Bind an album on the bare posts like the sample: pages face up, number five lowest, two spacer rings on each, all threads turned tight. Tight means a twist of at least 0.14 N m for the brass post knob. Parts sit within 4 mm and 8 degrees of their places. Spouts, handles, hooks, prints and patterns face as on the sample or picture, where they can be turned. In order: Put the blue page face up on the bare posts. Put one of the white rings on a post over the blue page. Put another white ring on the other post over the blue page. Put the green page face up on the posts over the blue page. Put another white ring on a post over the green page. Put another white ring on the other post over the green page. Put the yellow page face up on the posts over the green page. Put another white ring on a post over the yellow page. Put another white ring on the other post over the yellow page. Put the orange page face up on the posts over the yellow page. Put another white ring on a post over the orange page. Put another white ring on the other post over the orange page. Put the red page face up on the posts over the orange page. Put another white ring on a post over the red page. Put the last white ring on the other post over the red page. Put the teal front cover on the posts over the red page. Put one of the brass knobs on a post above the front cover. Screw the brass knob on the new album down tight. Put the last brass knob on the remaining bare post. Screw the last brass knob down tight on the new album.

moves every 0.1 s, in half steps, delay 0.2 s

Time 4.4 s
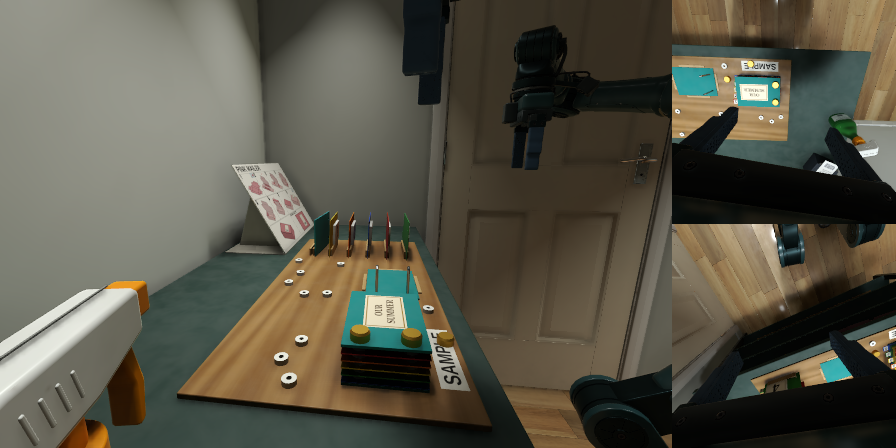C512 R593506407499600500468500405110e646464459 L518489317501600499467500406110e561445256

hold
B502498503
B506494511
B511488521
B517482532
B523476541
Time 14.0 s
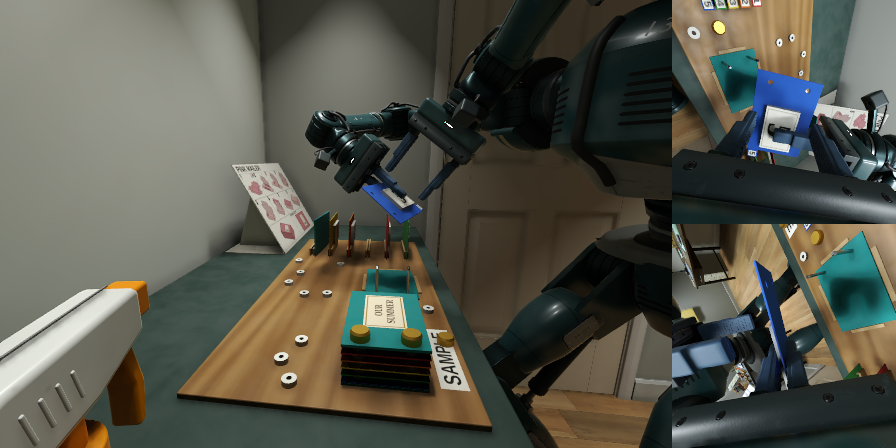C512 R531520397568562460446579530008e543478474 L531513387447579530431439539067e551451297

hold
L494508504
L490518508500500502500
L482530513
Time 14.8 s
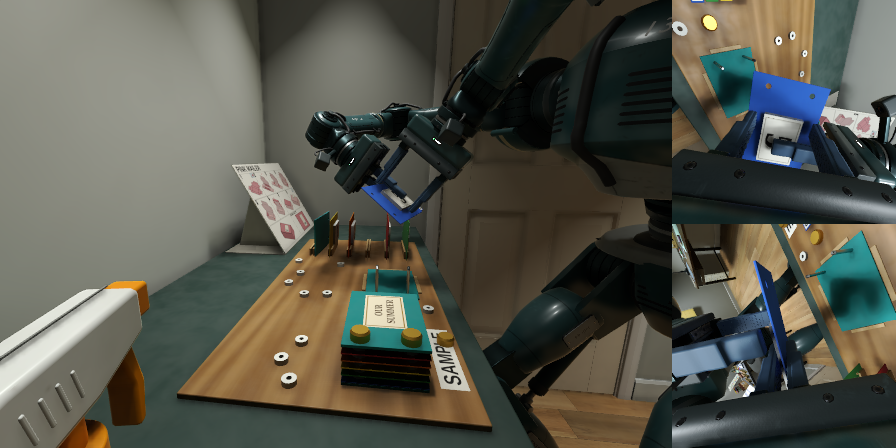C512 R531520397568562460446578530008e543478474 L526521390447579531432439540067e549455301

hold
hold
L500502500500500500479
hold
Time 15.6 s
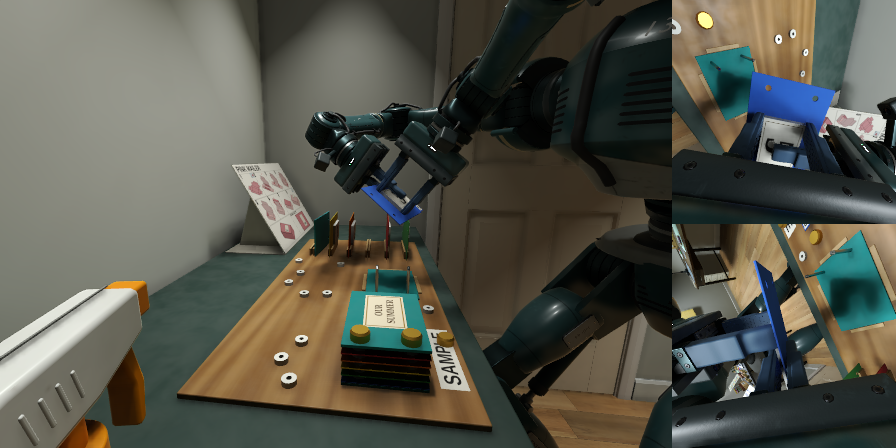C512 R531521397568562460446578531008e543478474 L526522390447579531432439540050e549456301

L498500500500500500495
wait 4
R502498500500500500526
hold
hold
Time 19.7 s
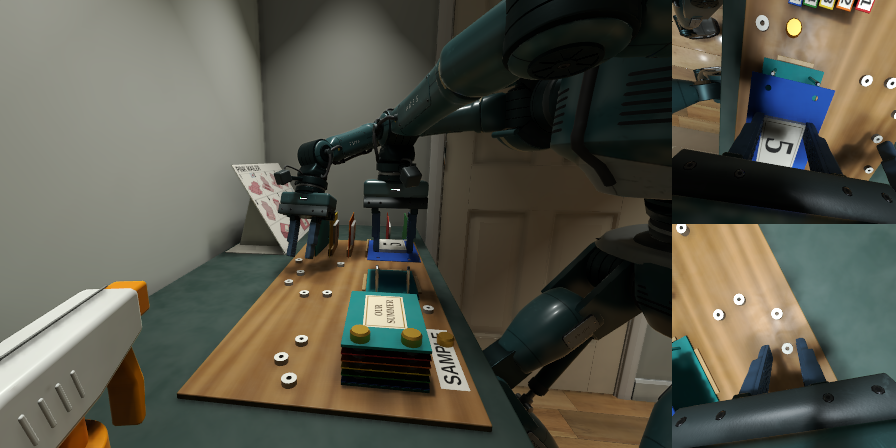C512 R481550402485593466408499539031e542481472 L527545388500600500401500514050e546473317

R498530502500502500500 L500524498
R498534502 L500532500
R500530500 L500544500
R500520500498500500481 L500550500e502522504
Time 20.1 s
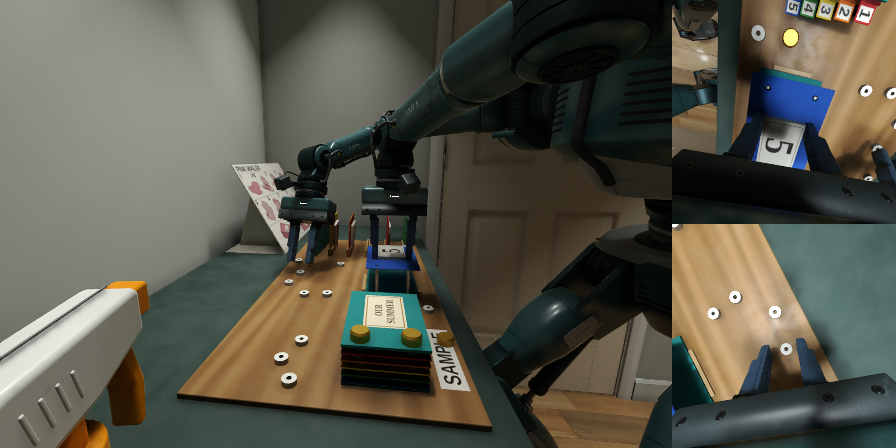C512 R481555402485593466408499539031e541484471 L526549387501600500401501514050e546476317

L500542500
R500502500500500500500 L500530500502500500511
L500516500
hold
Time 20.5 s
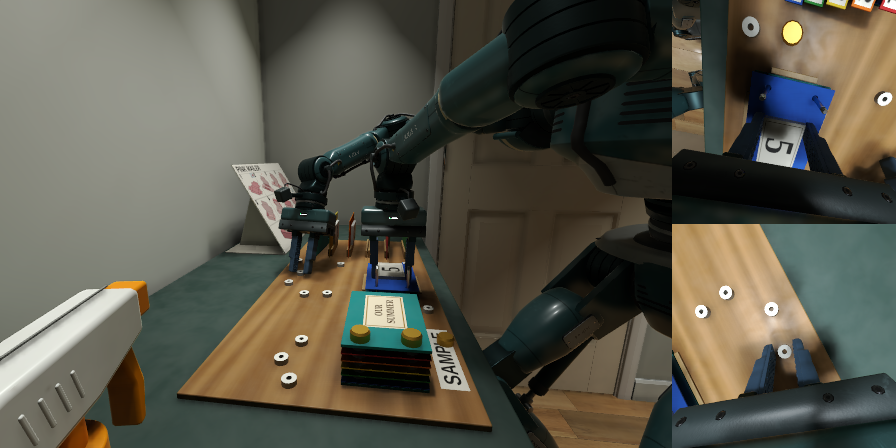C512 R481558402485592465408500539016e541485470 L527558387501600500401501514050e546481318

R500500500
R500500500500500500496 L500496500
L500478500498506500500
R502498500 L500456498498514500500
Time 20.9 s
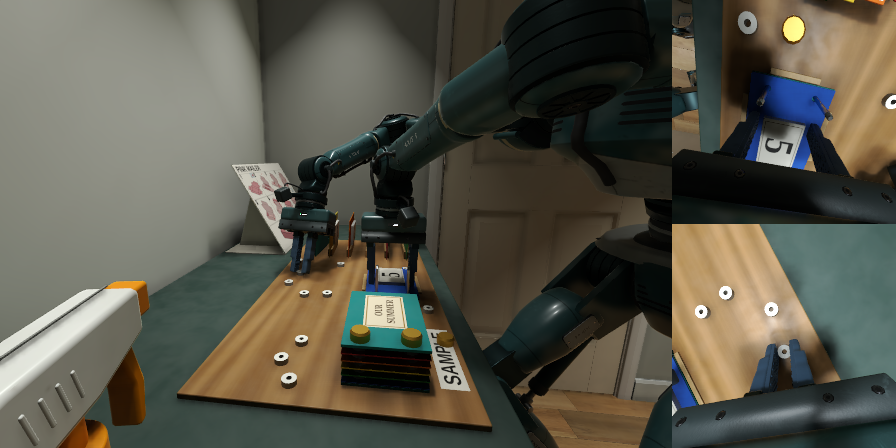C512 R481558402485593465408500539016e541485470 L526560387501600501401500514061e546481317

R512484494 L504434492500524500500
R524466489e502492506 L511424482500532500471e499452470
R543452481e511474518 L521436463500536500500e501456456
R561448474e515466522 L532460443500536500500e506466432
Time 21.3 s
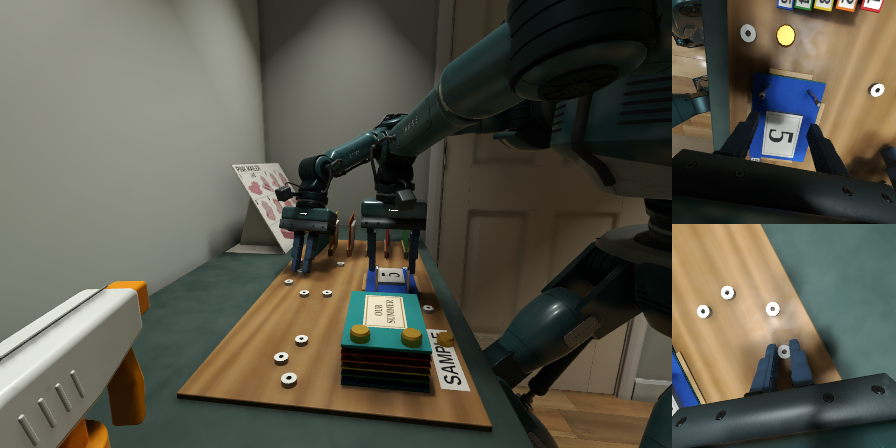C512 R482556401485593465408499539016e542484472 L527549385501600500404501527061e546474314

R577460466 L542482423500536500500e508480418
R585476462 L551498411500534500500e515486410
R589486460 L553508405498534500500
R591490461 L553516407498536500500
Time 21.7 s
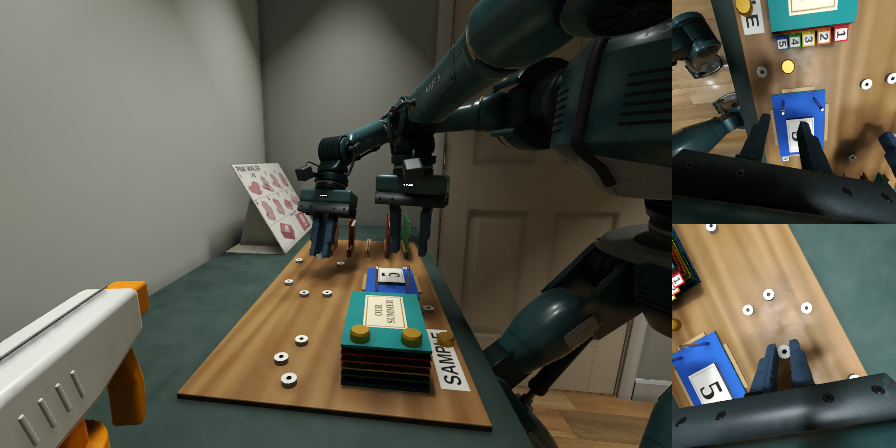C512 R496547395484592465408499540016e545478476 L534541372500600500414500551032e548468297

R591492459 L549530411498536500500
R591492459 L544544419500534498500
R587494460 L534546437500528498500
R577492464 L525536457498520500500e517512464
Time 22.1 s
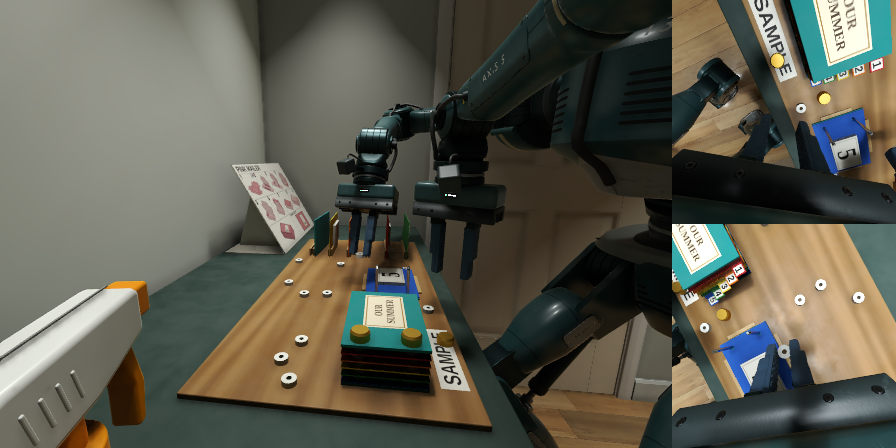C512 R515545386484592466408499540016e544478475 L545546353500600500430500572032e553470279

R557494474 L513520478498510500500e506500488
R536496483
R518500493
L500502500
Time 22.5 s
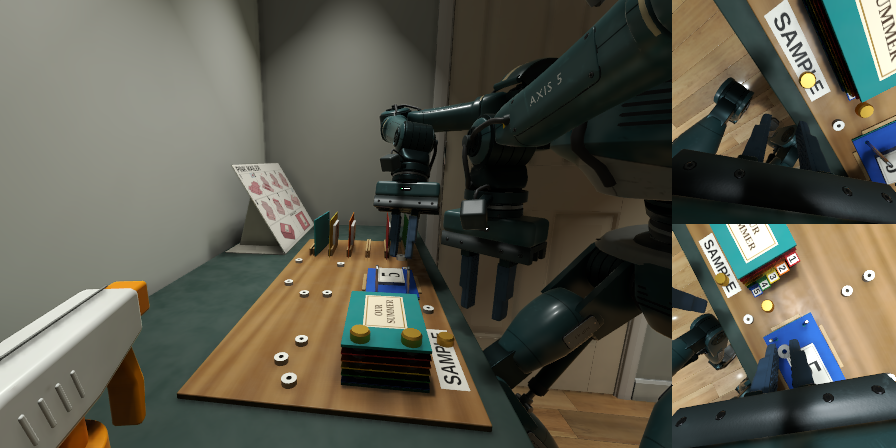C512 R529543380484592465408499540016e542479472 L550552345501600499440501580032e556471275

hold
hold
hold
R498500496
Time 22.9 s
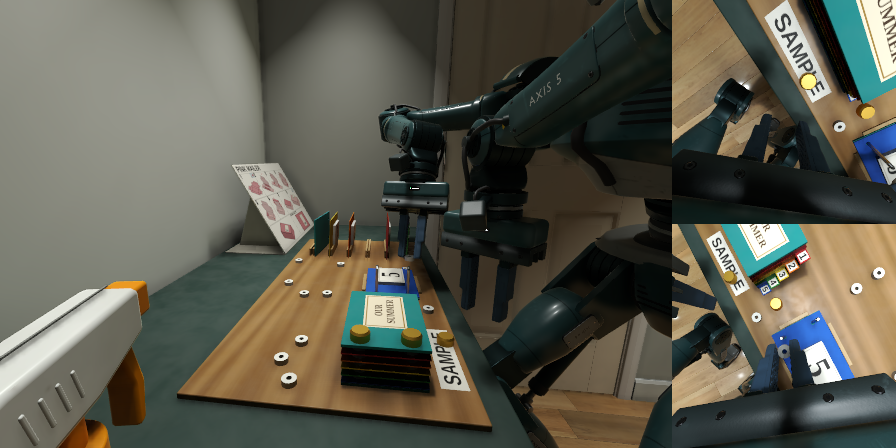C512 R531543379484593465408499540016e542479472 L550553345501600499440501580032e556471275

R496500490
R495502482
R493504480
R494506486
R498510494
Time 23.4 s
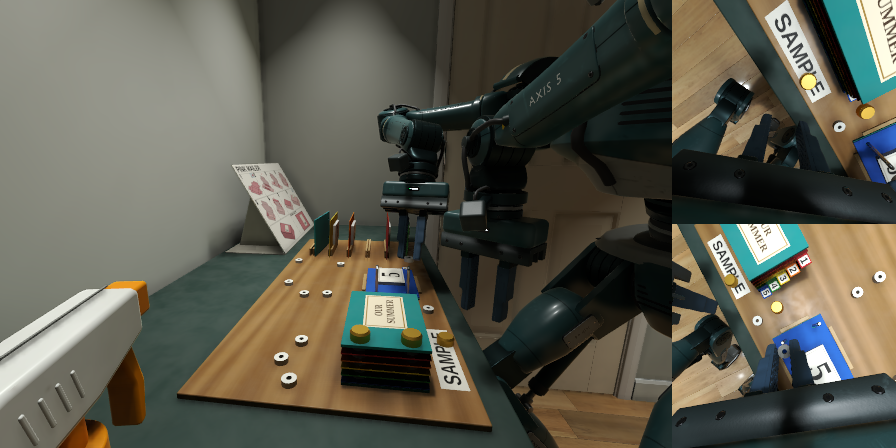C512 R530544376484593465408499540016e539480469 L550553345501600499440501580032e556471275

R500520498
R500528500e498508496
R500542500
R500550500
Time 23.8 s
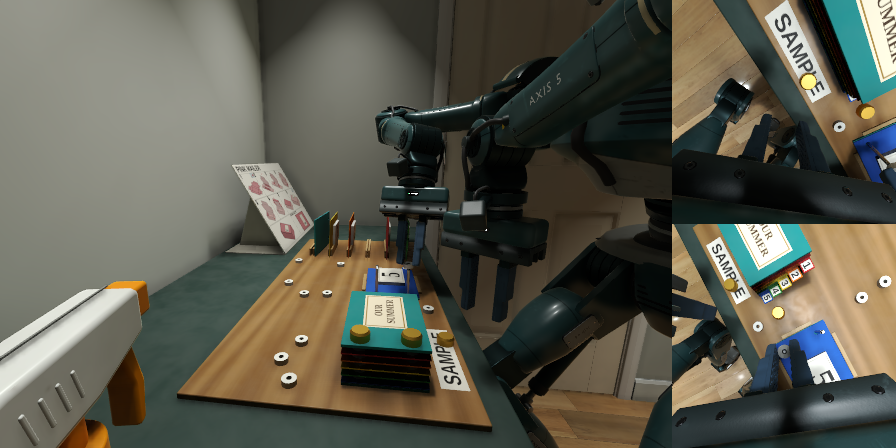C512 R529547375484593465408499540015e539481468 L550553345501600499440501580032e556471275

R500544500
R500530502500500500513
R500514500
hold
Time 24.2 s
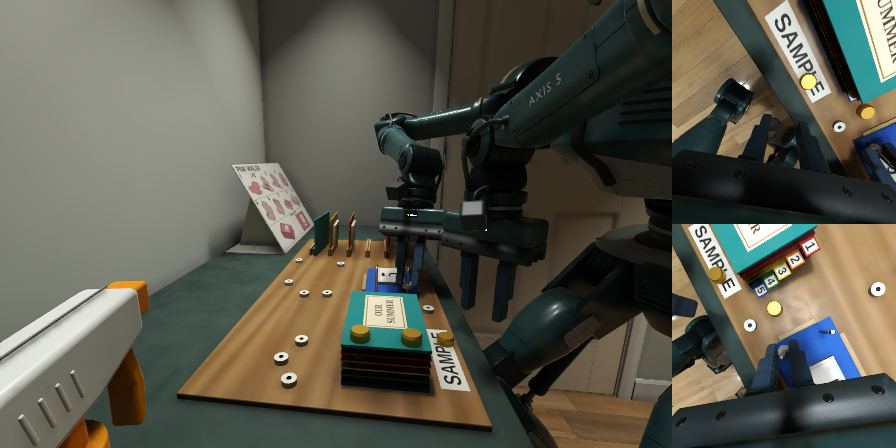C512 R529556375484593465408499540016e539486467 L550553345501600499440501580032e556471275

R500500500
R500498502
R504488512502498500500
R505472528506496498500 L500500502
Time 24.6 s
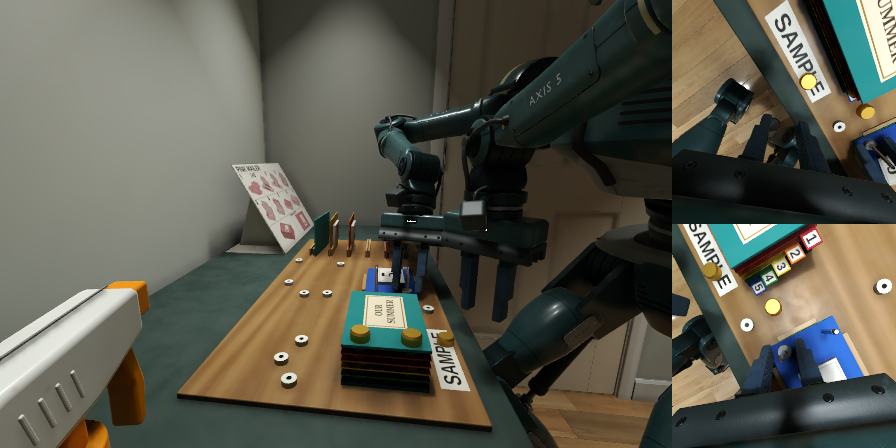C512 R529557375484593465408499540028e539486467 L550553345501600499440501580032e556471275

R511450550510494496500 L494500508500504502500
R514434568512490496500 L485498520498510506500
R518434581514488496500e544448559 L471498535494516512500
R520444589516490496503 L459498549489522518500
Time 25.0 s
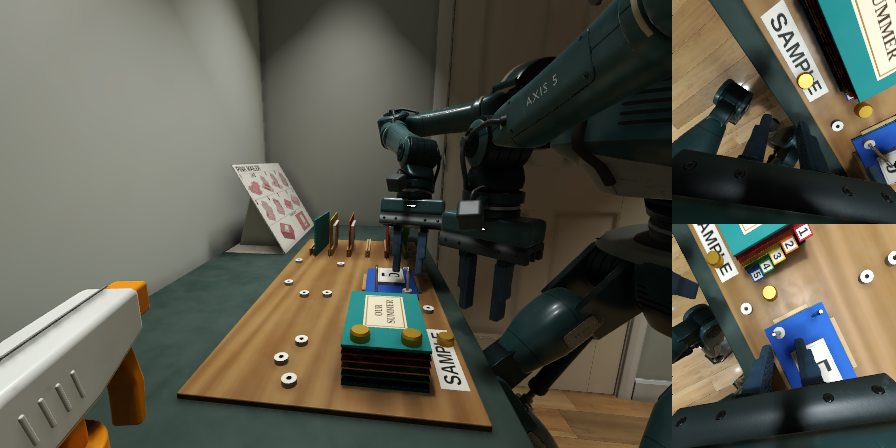C512 R531547385488595471406499535028e544479474 L548553347499600499442500582032e554471277

R521456597516490494500 L452498557489526520500
R523466603516490494500 L454498557489526518500
R523476607516488494500 L465498543492518514500
R523482611516488496500 L477498525496512510500
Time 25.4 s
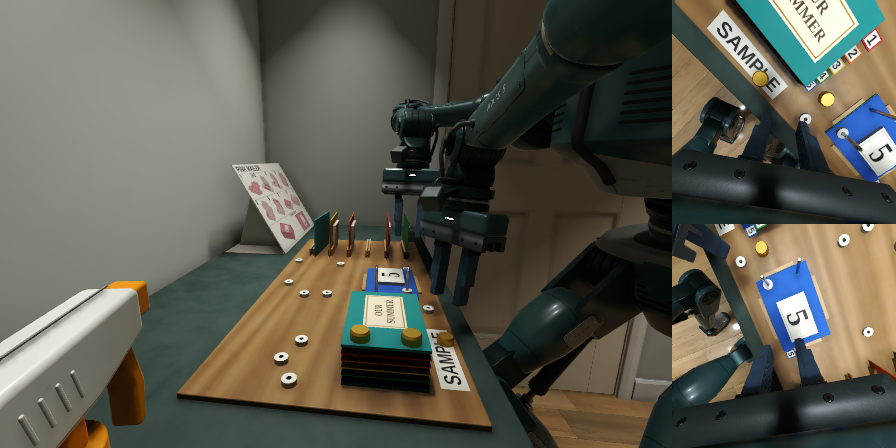C512 R536537405492598480404498528028e558473488 L539552358486599493457501591032e549470292

R523484613516490496500 L490500512
R523486613516490494500
R523486609516490494500
R519486601516490496500
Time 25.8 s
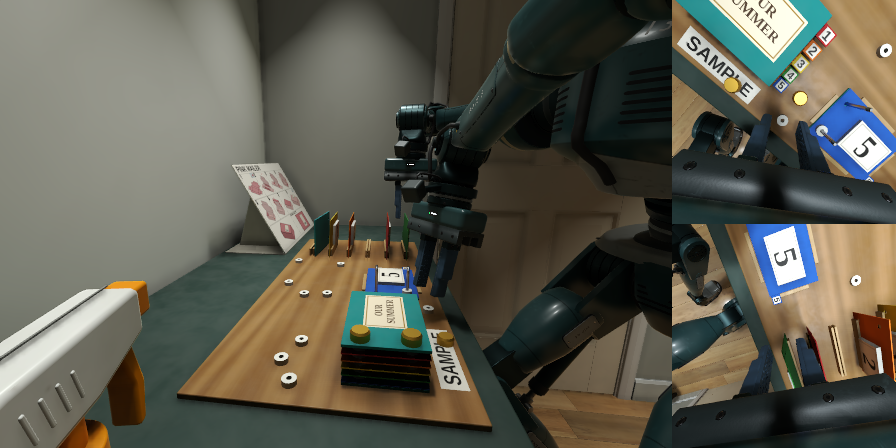C512 R541534428496600491402498520031e579475499 L536552361481598492462501593032e548470296

R516490576512492496500
R511494550508494498500
R505498526506498498500
hold
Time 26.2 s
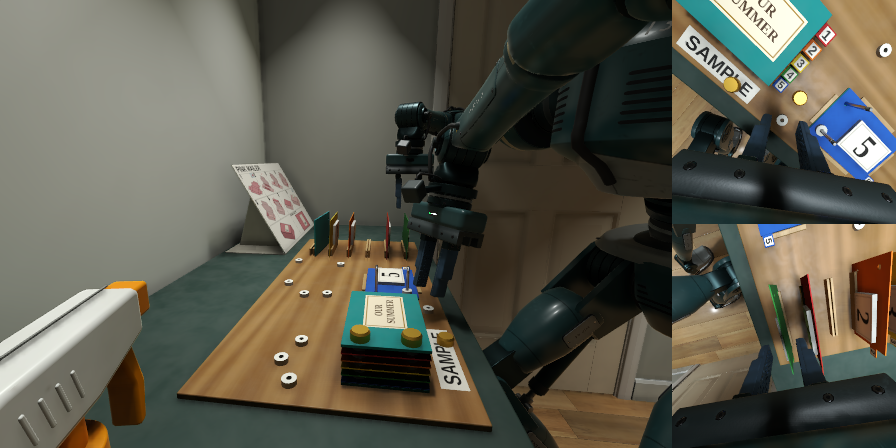C512 R545531445499600499401499514031e594477503 L536552361481598492462500593032e548470296

hold
hold
L500508500
L500518500
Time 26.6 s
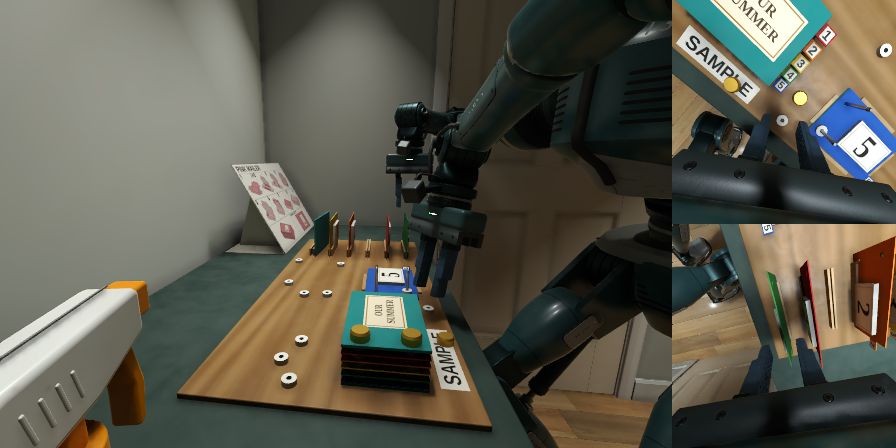C512 R545531446499600500401499514031e594477503 L536552361481598492462500593032e548470296

L500528500
L500534500
L500530500
L500518500
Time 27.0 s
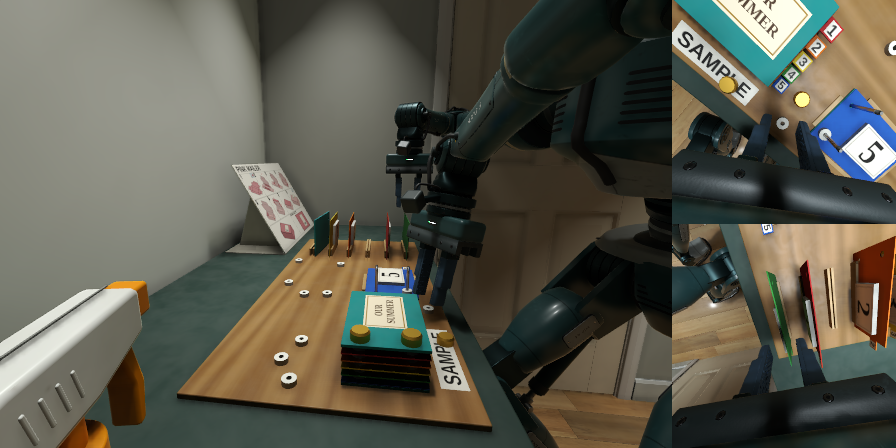C512 R545531446499600500401499514031e594477503 L536558361481598492462501593032e547473297

L500508500
hold
hold
L500500500500500500480
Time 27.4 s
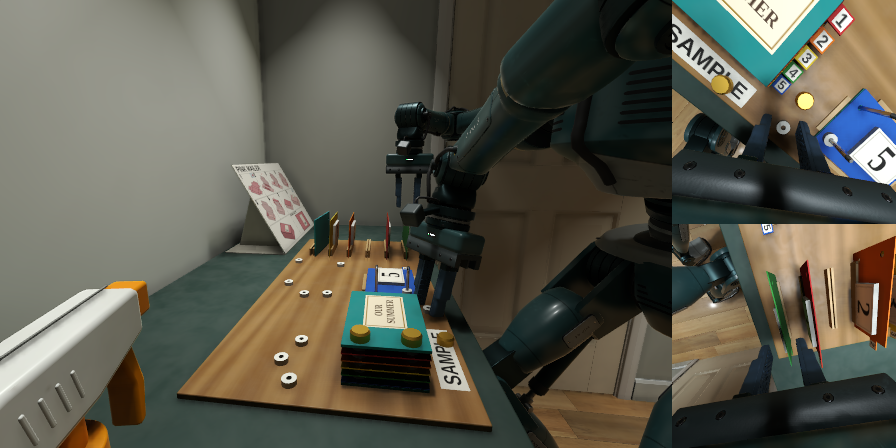C512 R545531446499600500401499514031e594477503 L536560361481598492462500593032e547475297

hold
hold
hold
hold
hold
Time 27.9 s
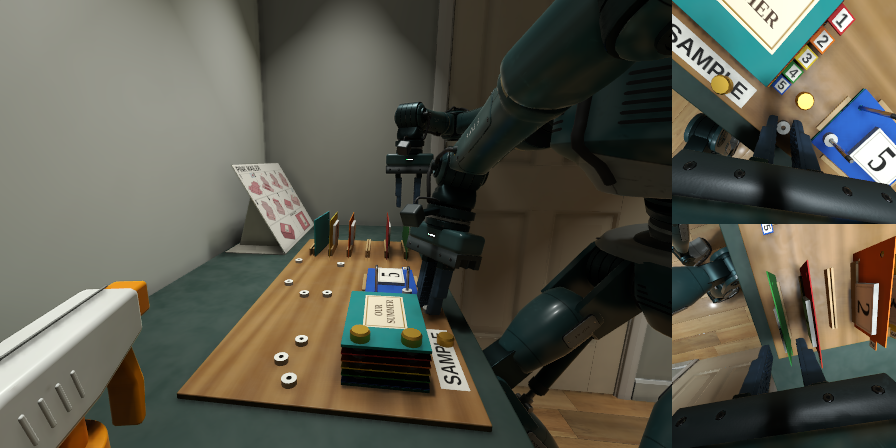C512 R545531446499600500401499514031e594477503 L536560361481598492462500593015e547475297

L500496500500500500496
L498482502500498500500
L496466504500494500500
L490444512500488500500e500466510
L484428518500482500500e499458518
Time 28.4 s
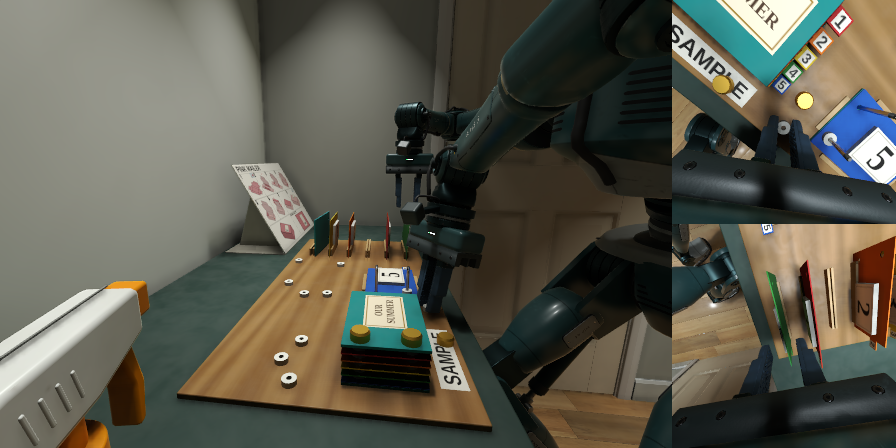C512 R545531446499600500401499514031e594477503 L536558362481598492461500592015e547473297

L473434531500480500500
L465456543500480500500
L454484555500482500500
L450502559500484500500
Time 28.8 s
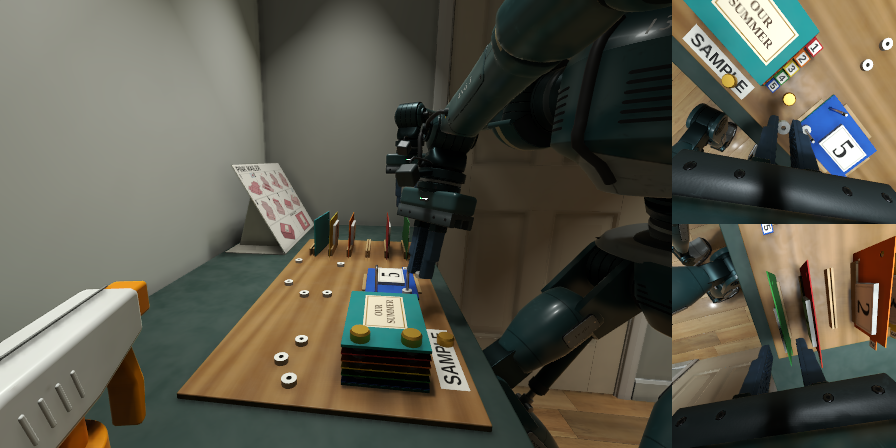C512 R545531446499600500401499514031e594476503 L531545367482598489450500587015e547467303

L459508549500488500500
L473506533500492500500
L488504516500496502500
L496502504
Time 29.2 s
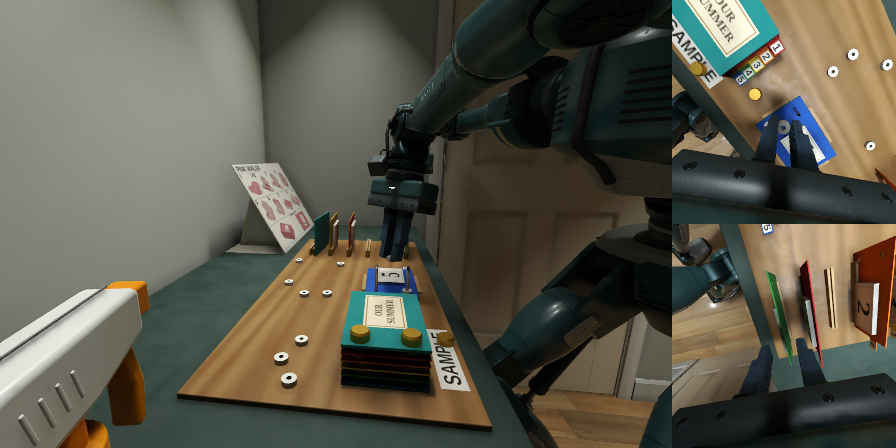C512 R545531446499600500401499514031e594476503 L522544378484598487441501581015e546470315

hold
hold
hold
R500508500e504508498 L496500498
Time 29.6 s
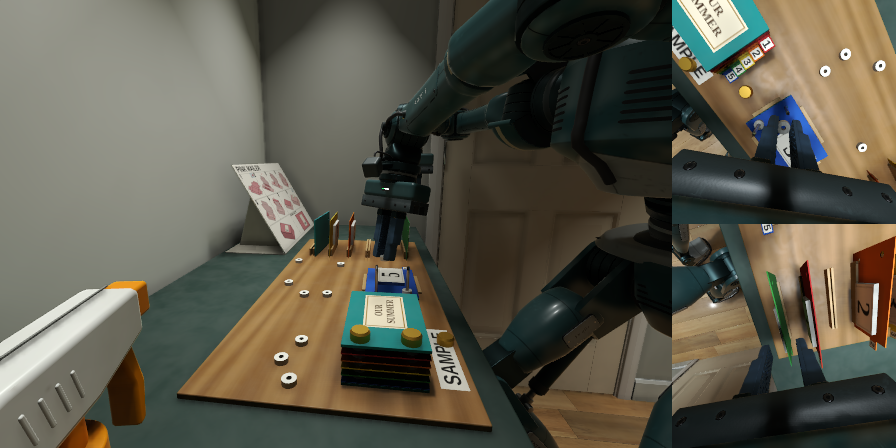C512 R545531446499600500401499514031e594476503 L521545379483598487440501580015e546470315

R500520500 L490502496
R500538500 L482504491
R500554500 L480504489
R500562500 L486508494
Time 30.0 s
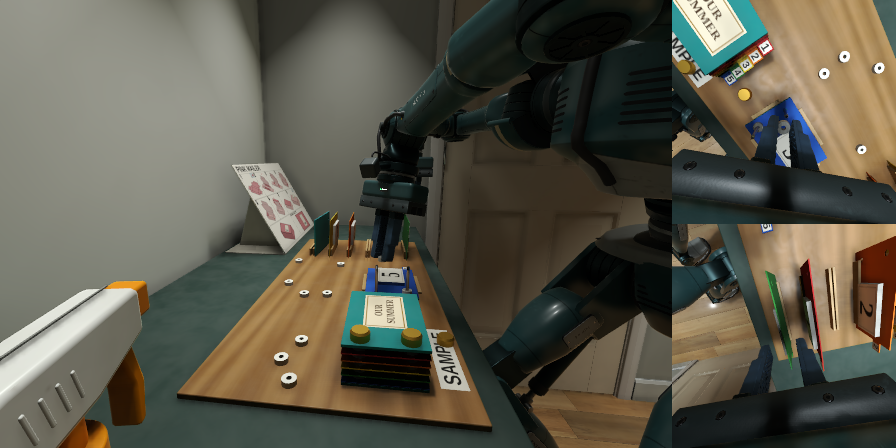C512 R545536446499600500401499514031e594477503 L519545378483598487440501580015e546471315

R500562500 L496512498
R502550500 L500520500
R502534500500500502469 L500528502e500508508
R500516500 L500542502
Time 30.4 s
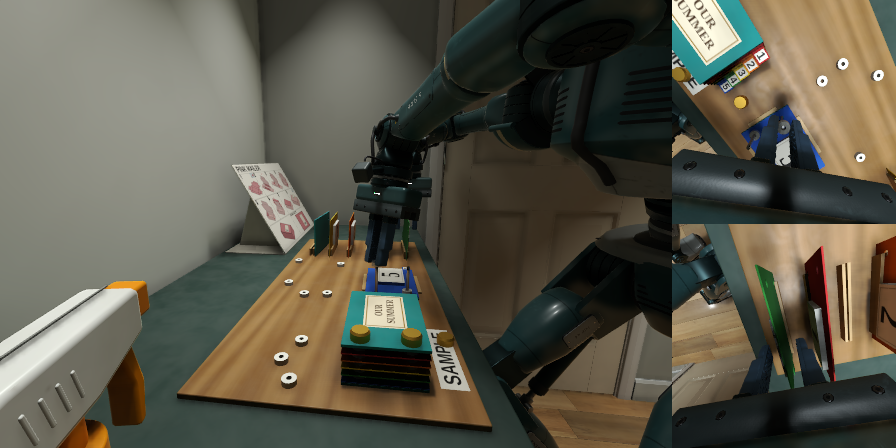C512 R545548446500600500401500514031e592477502 L517548377483598487440501580015e546473314

R500506500 L500548500
L500544500
L500530500500500500512
L502516500
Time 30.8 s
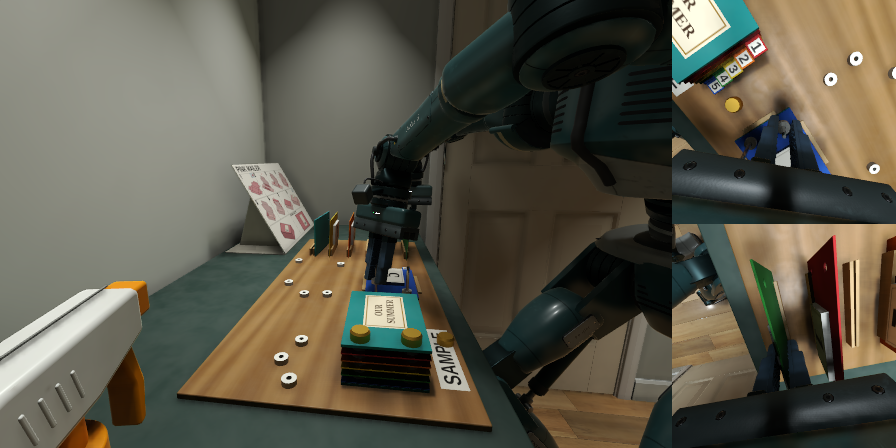C512 R545550446499600500401499514008e592477502 L517557377483598487440501580015e546477316

hold
hold
R500496500 L500496500
R500484500 L502486502506498502500
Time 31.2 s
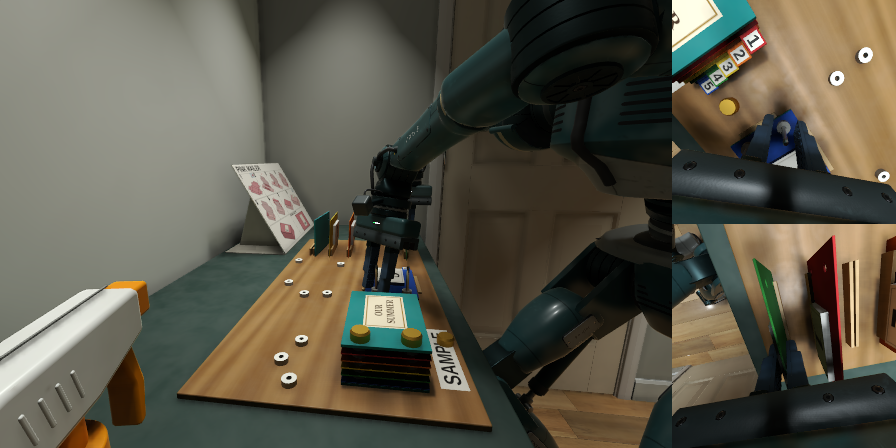C512 R545550446499600500401499514008e592477502 L518559377483598487440501580027e546478317

R500470498500500498500 L504474506510494506500
R496458488498502492500 L508452508518490511500
R493454474494506486500 L512434510524488515500
R487458454491510476500 L514424512528486517500e503456454
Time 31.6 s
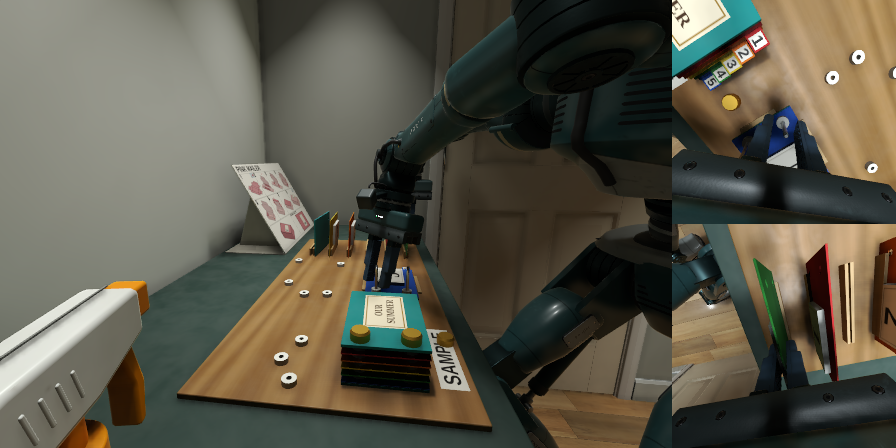C512 R545545445501600500401501515008e591477502 L519553378480598493437493577027e546475312

R484468440489512468500 L518424514530484517540e507454456
R480472433489514466500e401482469 L520424517530484517500e509460460
R480470431489514466500 L523424519530484517500
R480468431489514466500 L525424519530484517500
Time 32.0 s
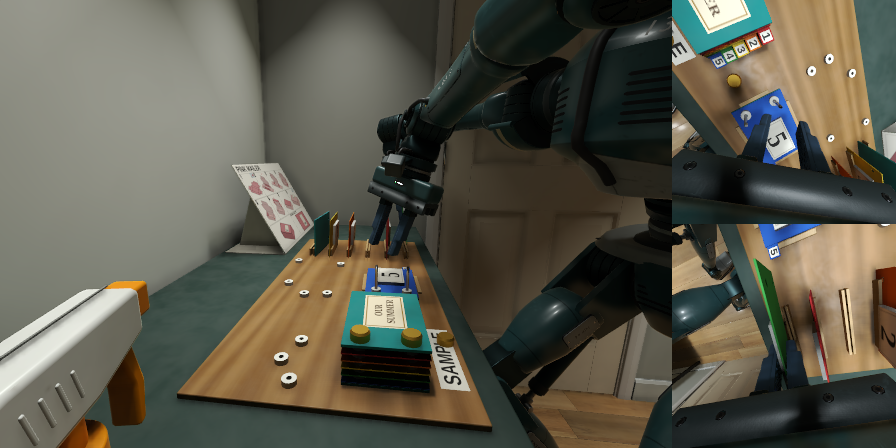C512 R541537433522597491405523522008e575475497 L522537381467594510432469566041e547466303

R482472431487514466500 L528428517528484517500
R480470431487516466500 L528430517528486517500
R482470433487516466500 L526434517526488517500
R480470431489514466500 L518452512520490511500
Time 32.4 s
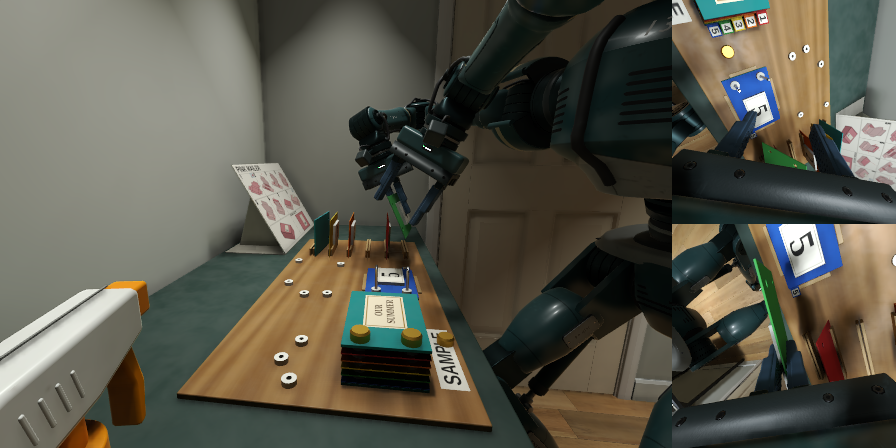C512 R537530418544587479417548528008e559472489 L528521385453585525430448549067e549461297

R480470431489514466500 L512470508512494506500
R478468433489514468500 L504486502
R480470439489514470500e461506459
R485478454491510478500e473502467 L500500500500498500500e500496502
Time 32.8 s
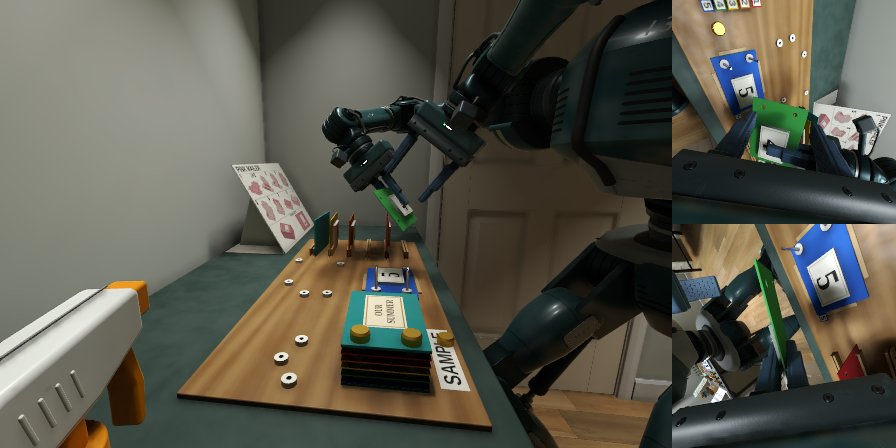C512 R533524404561572467435570531008e547473479 L531514387447579531432439540067e549459296

R491486470494506486500
R494494486496504494500
hold
hold
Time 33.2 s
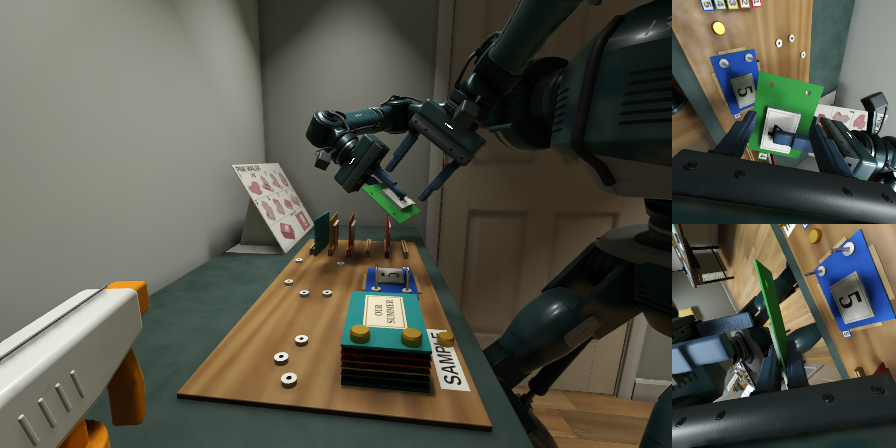C512 R530520397568562460446578530008e543473473 L531514387447579530431439539067e549458296

hold
hold
L496508504
L490518508500502500500
L482528511
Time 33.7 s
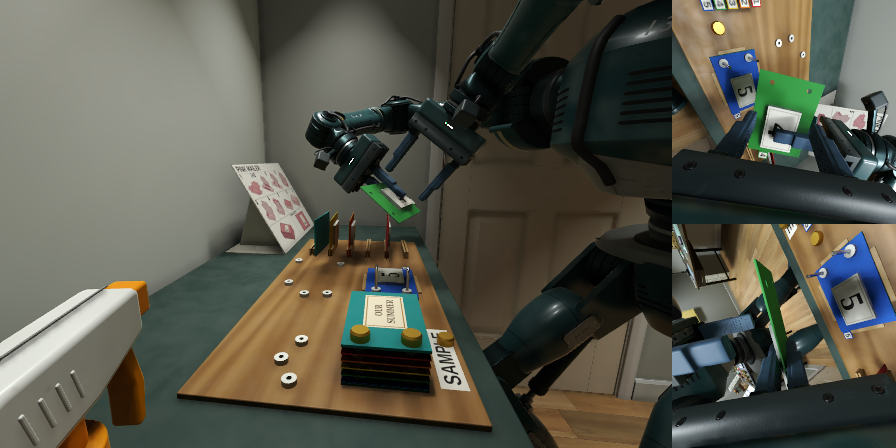C512 R530520397567562460446578530008e543473474 L530514387447579530431439539067e549459297

L476534513
L480528513498500500500
L488518508
L496508504
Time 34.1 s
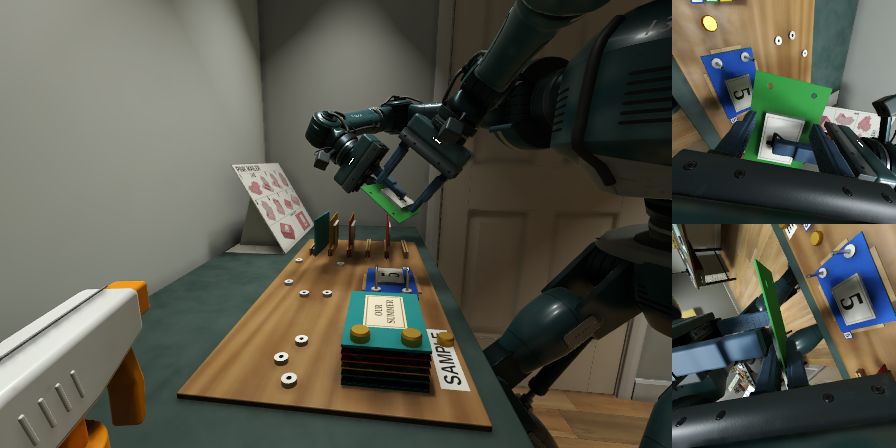C512 R530520397567562460446578530008e543473474 L526520390447579530432439540067e548463299

hold
hold
L500502500500500500478
hold
R500498500
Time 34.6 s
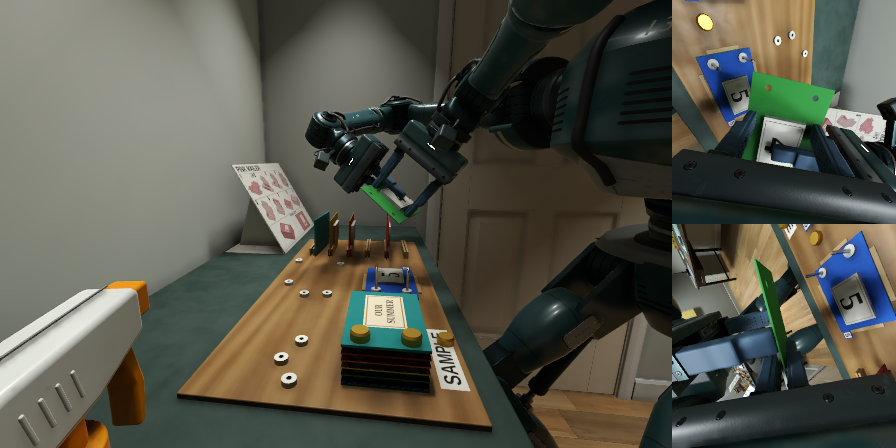C512 R530520397567562460446578530008e543473474 L526521390447579530432439540066e548463300

R500498500500500500500
R500498500
hold
L498500500500500500495
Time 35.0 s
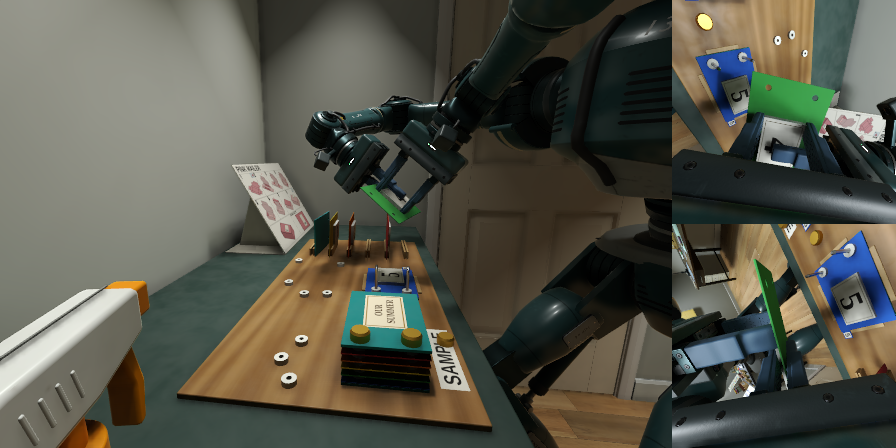C512 R530520397567562460446578530008e543473474 L526521390447579530432439540050e548463300

hold
hold
L500502500
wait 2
R500498500500500500526
hold
R500500500
hold
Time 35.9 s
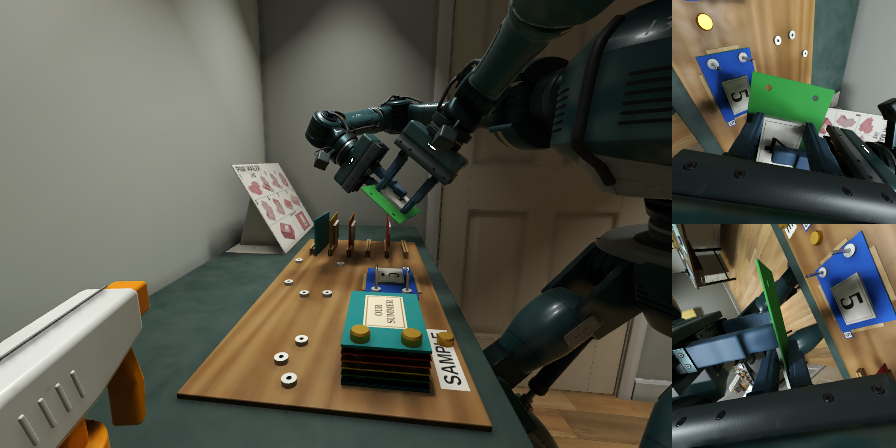C512 R530520397567562460446578531022e543473474 L526521390447579530432439540050e548464300

hold
hold
R494494504
R482484511
R463468521
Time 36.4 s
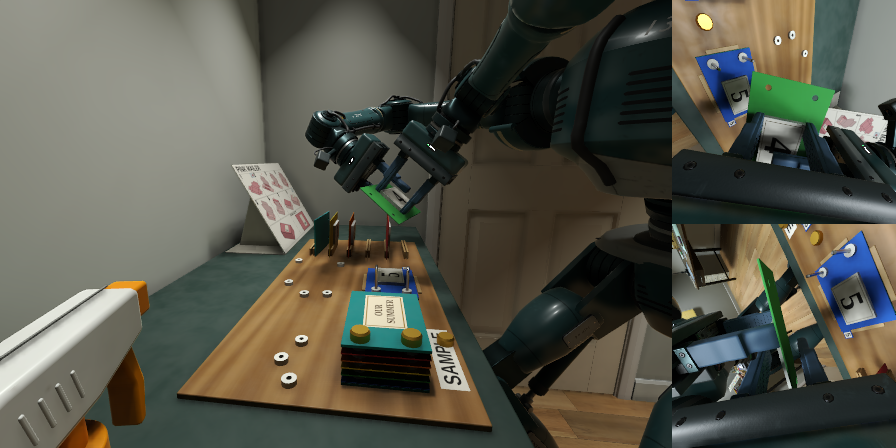C512 R530520397568562460446578530034e543473474 L526521390447579530432439540050e548464300

R445454530500500502500
R439450532502502510500 L500502500500500498500
R445458526505506520500 L500508500498496494500
R451480519507510530497 L500518500494492486500
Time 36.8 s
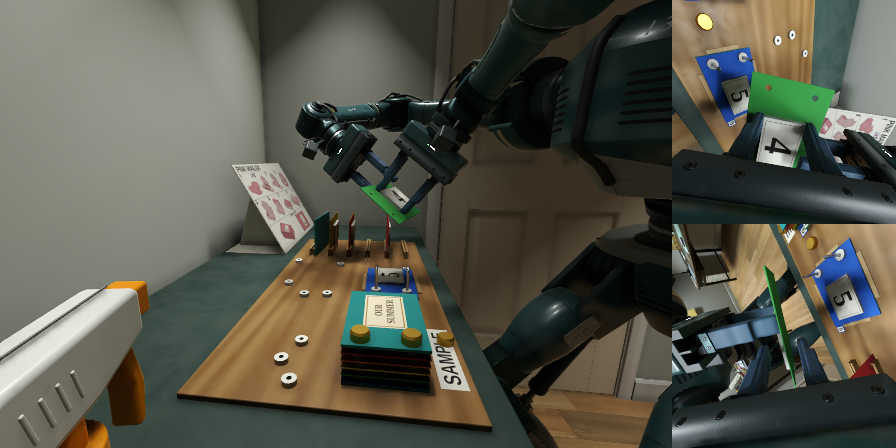C512 R521512402567563460445578531034e542470472 L526521390447579530432439540050e548464300

R456502515507512534500 L502530502493488478500
R460524515507510536500 L502536502491484474500
R462542513507510536500 L504540504491482470500
R464550513507512536500e517498520 L504542504489482468500
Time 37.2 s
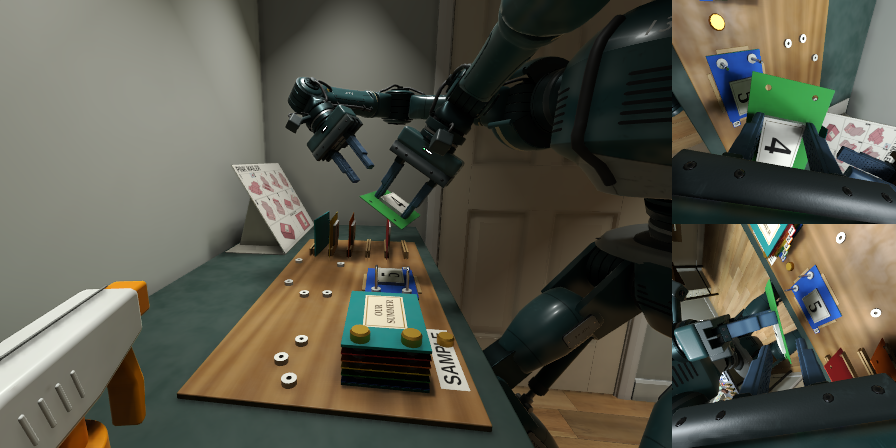C512 R511509406548577459432563539031e545467475 L526526390455586523422449538050e547466304

R464552511507512534500 L504542504489482470500
R464550513507512536500 L504540502489482470500
R464552513507512536500 L504540502489482470500
R464550513507512534500 L504538504491482470500
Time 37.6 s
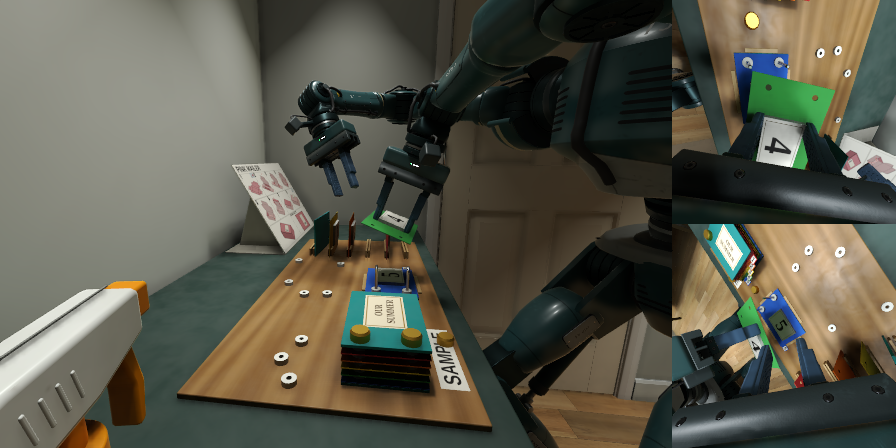C512 R503520409523589461422541548031e548467479 L527535391473596511409471529050e546471312

R464548513507512534500 L506536504491482472500
R466546513509512534500 L504530502493484476500
R468546513509510534500 L502520502494490484500
R472538509505508528500 L500512500496494490500
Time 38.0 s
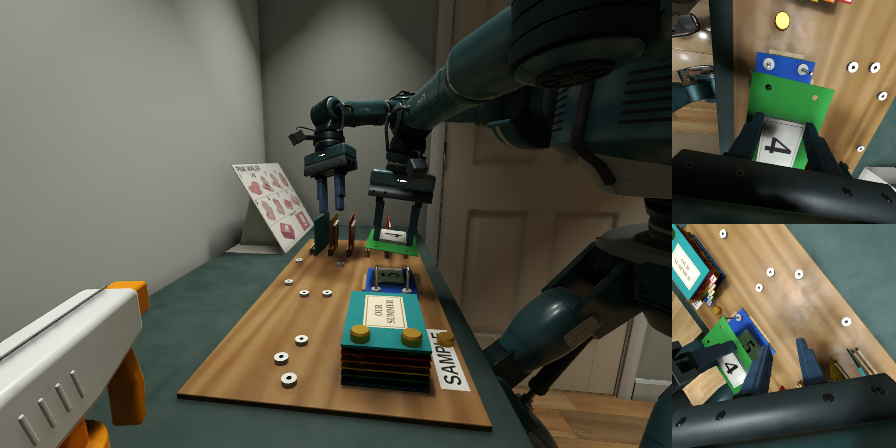C512 R495530412496594465419517556031e552470483 L528543392494600502402494518050e546478318

R480524507503506520500
R488512504502504512500
hold
R500502502
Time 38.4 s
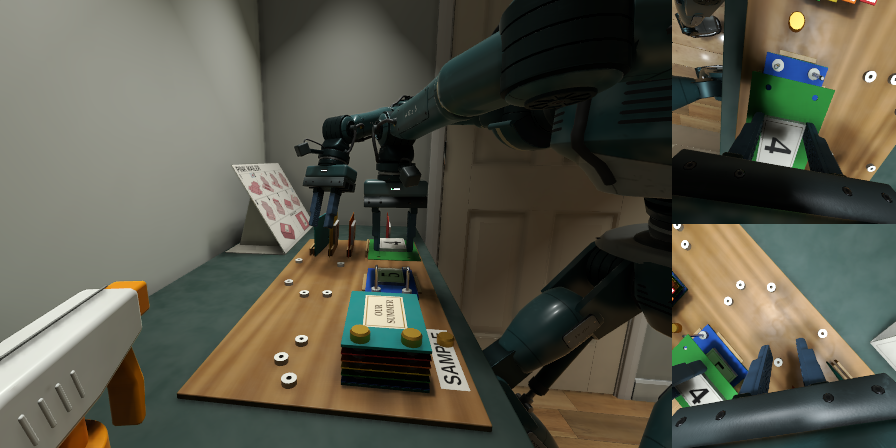C512 R490537414477593470421500561031e553472484 L528545392501600499401501514050e546479320

L500500500
hold
L500500498
L498500494
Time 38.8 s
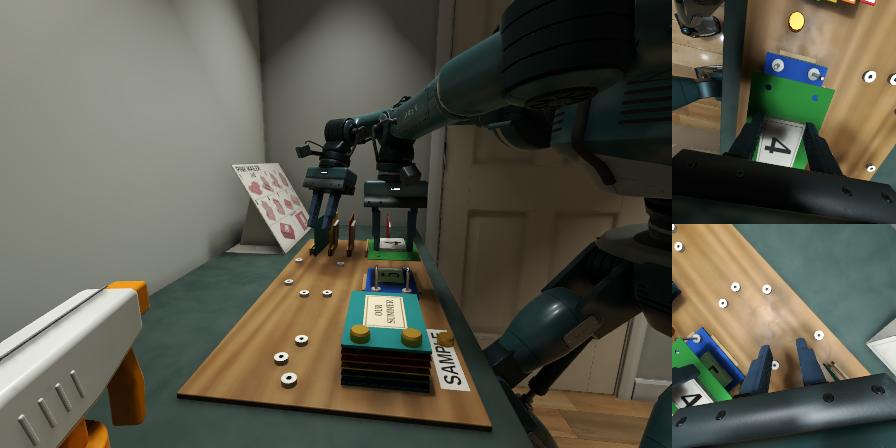C512 R490538414476592470421499562031e553472484 L528545392500600499401500514050e546479320

L494500484
L491502476
L493506476502500500500
L496510484
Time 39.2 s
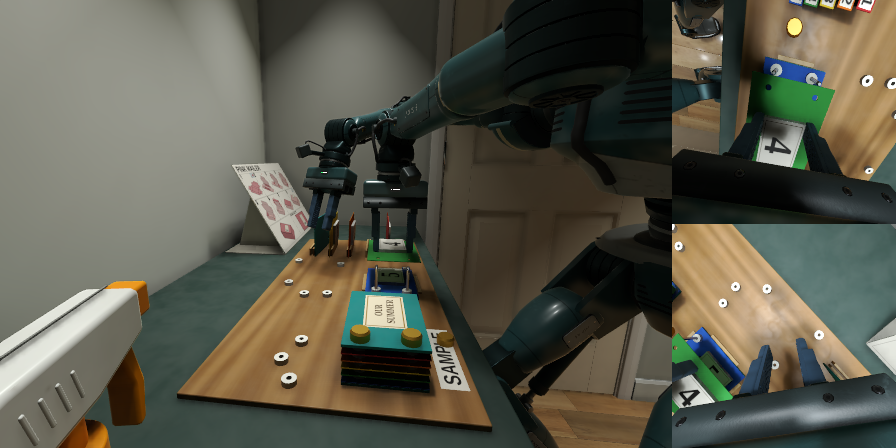C512 R490538414476592470421499562031e553472484 L527545389500600499401500514050e546479317

L498516494e500500494
L500522498
L500530500
L500540500
